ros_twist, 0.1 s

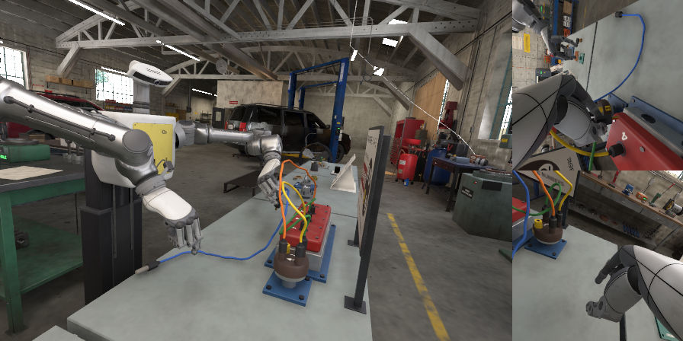R 535 -342 165, 3 20 -98, 99 -16 0, 22, tips 14 24 134, 17 78 135, 7 47 80, -11 43 71. L 651 21 201, 60 -11 -79, 31 94 11, 2, tips 17 -37 133, 17 -62 134, 7 -49 68, -11 -46 60. Base. Camera 871 -805 461, -34 92 -18, 93 36 8

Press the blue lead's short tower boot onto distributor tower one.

right_twist: {linear: {x: 0.000, y: 0.000, z: 0.000}, angular: {x: 0.00, y: 0.00, z: 0.00}}
right_gripper: {position: 0.022}
right_thumb: {thumb_x: 0.000, thumb_y: 0.000, thumb_z: 0.000}
right_index: {index_x: 0.000, index_y: 0.000, index_z: 0.000}
right_middle: {middle_x: 0.000, middle_y: 0.000, middle_z: 0.000}
right_ring: {ring_x: 0.000, ring_y: 0.000, ring_z: 0.000}
left_twist: {linear: {x: 0.101, y: -0.209, z: 0.021}, angular: {x: -0.23, y: -0.29, z: -0.10}}
left_gripper: {position: 0.000}
left_thumb: {thumb_x: 0.000, thumb_y: 0.000, thumb_z: 0.000}
left_index: {index_x: 0.000, index_y: 0.000, index_z: 0.000}
left_middle: {middle_x: 0.000, middle_y: 0.000, middle_z: 0.000}
left_ring: {ring_x: 0.000, ring_y: 0.000, ring_z: 0.000}
cmd_vel: {linear: {x: 0.000, y: 0.000}, angular: {z: 0.00}}
